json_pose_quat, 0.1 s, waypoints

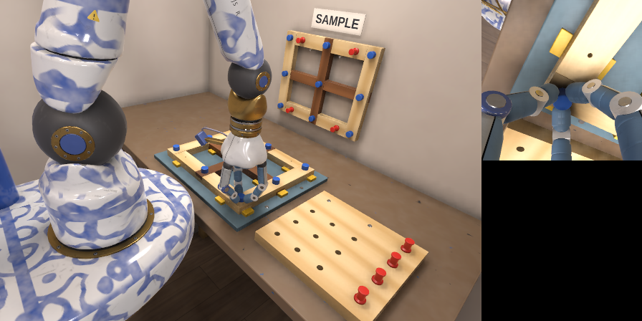R 317 -49 895, 0 0 -100, 100 -1 0, 10, tips 0 -12 145, 11 6 145, -13 7 145. Base. Camera -27 -411 1276, 59 63 -51, 75 -65 6
{"arm": {"position": [0.317, -0.049, 0.895], "rotation": [0.000, 0.709, 0.705, -0.001], "gripper": 0.010, "thumb": [0.000, -0.012, 0.145], "index": [0.011, 0.006, 0.145], "middle": [-0.013, 0.007, 0.145]}, "base": [0.000, 0.000, 0.000]}

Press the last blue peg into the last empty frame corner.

{"arm": {"position": [0.317, -0.049, 0.890], "rotation": [-0.002, 0.709, 0.706, -0.003], "gripper": 0.000, "thumb": [0.000, -0.004, 0.141], "index": [0.001, 0.000, 0.138], "middle": [-0.002, 0.001, 0.138]}, "base": [0.000, -0.001, 0.000]}
